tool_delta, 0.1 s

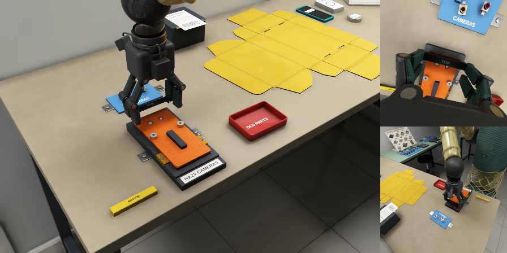R -71 476 633, 0 100 0, 81 0 58, 88. Base. Camera 536, 1 64 77, 100 -1 0

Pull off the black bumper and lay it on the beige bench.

R502524489500500500491 B500500500
